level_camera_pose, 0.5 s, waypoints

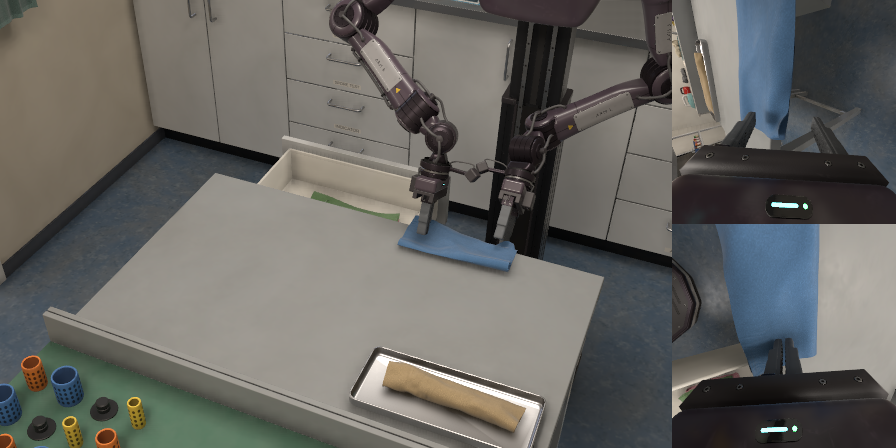R 178 1210 1513, -18 90 -39, -38 -43 -82, 4. L 352 1226 1496, -31 65 -69, 27 76 59, 80. Base. Camera 2069, -1 62 78, 100 1 0
R544803628482590461462457418004 L588806624469565431527576559080 B500500500

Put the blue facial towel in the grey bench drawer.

R544804629482591462462458418007 L585805617468564430527577558096
